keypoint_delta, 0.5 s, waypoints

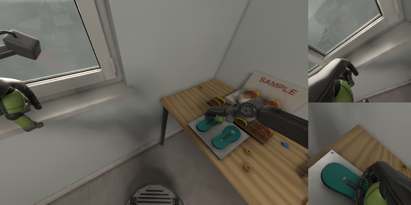R 334 516 364, -1 100 -4, -52 3 85, 2, tips 18 34 106, 19 56 109, 7 45 63, -10 43 56, -22 42 51. L -295 209 165, 0 100 0, 63 0 -78, 38, tips 15 -10 115, 15 -84 116, 6 -44 74, -10 -40 66, -21 -39 59. Base. Head 1 44. Camera 542, 0 70 72, 100 0 0

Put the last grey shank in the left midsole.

R500501500506499492495500509t500493500i499511500m500499503r500499502l501499500 L500500500497500504503500497t500499500i500501500m500500500r500500500l501501499 B500500500
